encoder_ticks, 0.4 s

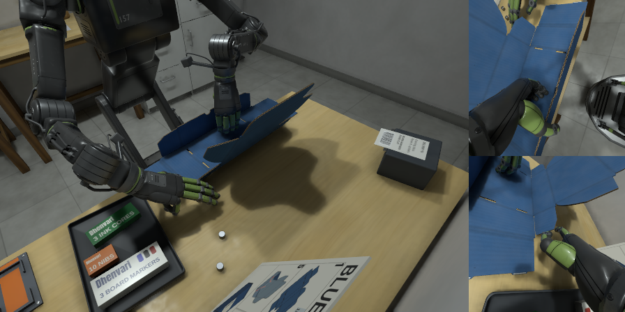R joints 38 27 -17 68 63 -79 -56, 560 -252 785, -1 1 -100, 50 86 0, 47, tips 51 87 76, 26 143 97, 4 154 102, -18 145 97, -19 38 55. L joints 48 22 -60 103 50 -94 26, 404 44 815, -35 24 -91, -70 58 42, 69, tips 14 -5 124, 21 -89 125, 4 -90 126, -13 -89 122, -28 -91 109. Torso joints 401. Base. Camera 965 -392 1327, -55 47 -70, 68 73 -5
2477,2359,1854,2820,2765,1148,1413,47,51,87,76,26,143,97,4,154,102,-18,145,97,-19,38,55,2594,2298,1361,3215,2613,974,2344,69,14,-5,124,21,-89,125,4,-90,126,-13,-89,122,-28,-91,109,401,0,0,2048

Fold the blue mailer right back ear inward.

2402,2397,1864,2945,2810,1103,1398,47,52,87,76,27,143,98,5,153,102,-18,145,97,-19,38,55,2591,2296,1357,3203,2623,969,2338,70,14,-6,124,21,-89,125,6,-93,127,-13,-89,122,-28,-91,108,400,0,0,2048
